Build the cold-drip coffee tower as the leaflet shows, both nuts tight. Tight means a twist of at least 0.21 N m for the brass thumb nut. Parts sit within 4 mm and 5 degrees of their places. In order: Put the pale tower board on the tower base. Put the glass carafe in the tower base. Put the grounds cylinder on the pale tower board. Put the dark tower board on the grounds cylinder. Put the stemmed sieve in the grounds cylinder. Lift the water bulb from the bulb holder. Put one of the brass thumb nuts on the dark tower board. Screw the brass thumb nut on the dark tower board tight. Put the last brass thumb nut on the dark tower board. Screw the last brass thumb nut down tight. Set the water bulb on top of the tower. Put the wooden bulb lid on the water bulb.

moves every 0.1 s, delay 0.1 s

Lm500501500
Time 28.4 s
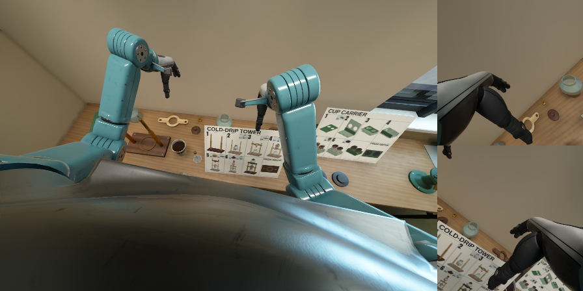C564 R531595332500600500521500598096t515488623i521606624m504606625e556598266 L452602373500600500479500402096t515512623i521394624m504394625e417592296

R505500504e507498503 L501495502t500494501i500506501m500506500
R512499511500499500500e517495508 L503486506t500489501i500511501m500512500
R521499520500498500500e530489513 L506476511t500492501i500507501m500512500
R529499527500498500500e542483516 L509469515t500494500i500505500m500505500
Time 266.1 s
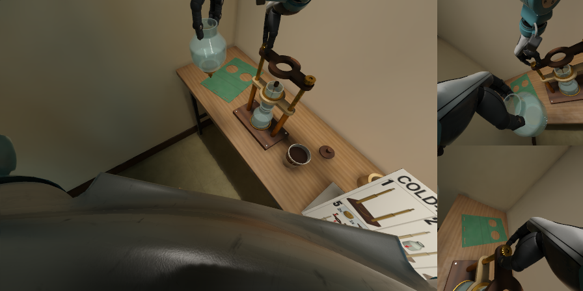C564 R534565374500600500501500600015t516525624i516565626m507544574e580506292 L491545357500600500452500413049t515488625i521424625m504423626e409512318

Rt499500500i500497499
Rt501511497i502486495m500500499
Rt502523493i504474491m500500497
Rt503531488i506467485
Rm500500497
Rm500500497
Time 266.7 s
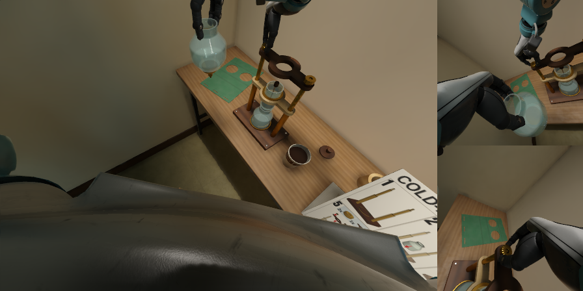C564 R534565374500600500501500600011t515527624i515563625m507544571e580506292 L491545357500600500452500413049t515488625i521424625m504423626e409512318

Rm500500497
Rt504530488m500500497 Li500512497m500509497
hold
Rm500500497
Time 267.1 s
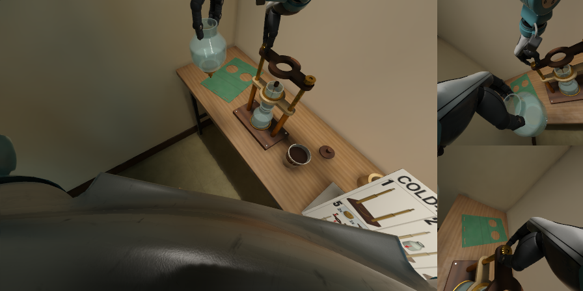C564 R534565374500600500501500600011t515528624i515563625m507544568e580506292 L491545357500600500452500413049t515488625i521425625m504424625e409512318

hold
R500499499500502500500m500500497
R500499499500508500500
R500499499500515500500m500501498
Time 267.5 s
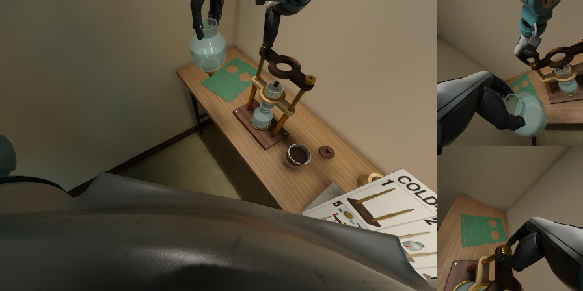C564 R534565374500600500505500600011t515528624i515563625m507544564e579506292 L491546357500600500452500413049t515488625i521425625m504424625e409512318

R501499499500520500500
R501499499500519500500
R501499499500513500500
hold
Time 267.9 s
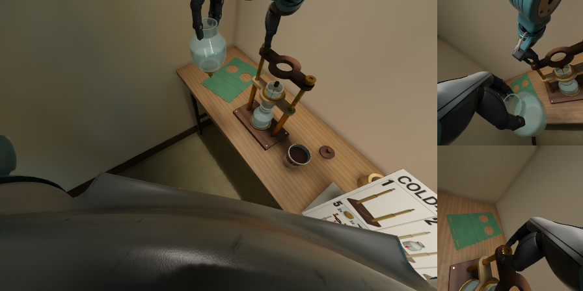C564 R534565374499600500528500596012t513528624i515563625m507545563e574504294 L491546357500600500452500413049t515488625i521425625m504424625e409512318

hold
hold
R501499499500508499500e490496501
R501499499500516499500t507530488
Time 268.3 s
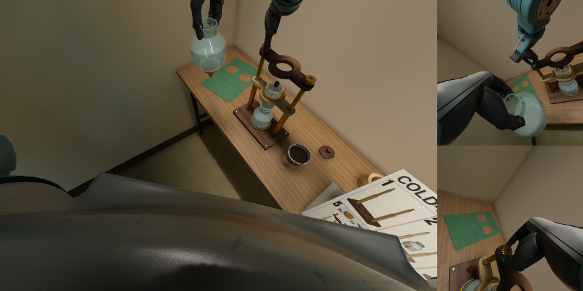C564 R534565374500600500533500595012t513528624i515563625m507545563e573504294 L491546357500600500452500413049t515488625i521425625m504424625e409512318

R501499499499521500500e483505506
R501499499499520500500
R501499498500513500500
Rt509531488
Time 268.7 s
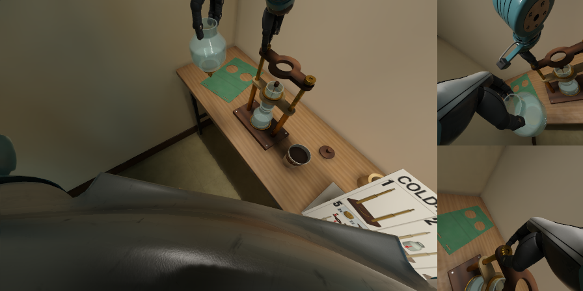C564 R534565374500600500554500584012t511527624i516563625m507545563e567505296 L491546357500600500452500413049t515488625i521425625m504424625e409512318

hold
hold
R501499498500507500500
R501499498500512500500
